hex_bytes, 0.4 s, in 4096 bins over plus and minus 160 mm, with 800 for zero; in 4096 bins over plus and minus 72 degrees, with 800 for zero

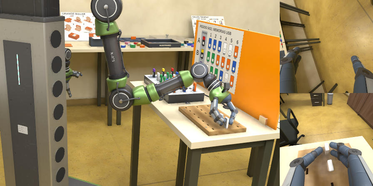R 353 458 1096, 9 62 -78, -98 -10 -19, 17, tips 0 -17 145, 12 16 147, -12 17 146. L -371 563 1813, 27 69 67, -26 72 -64, 126, tips 0 75 145, 12 -74 147, -12 -74 147. Base. Camera 1263, 2 31 95, 100 -5 0

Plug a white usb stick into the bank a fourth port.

7E7802809800800800F288008407FF8007B17FE8007C47FF800800800800800800000800800800800800800800800800800800800
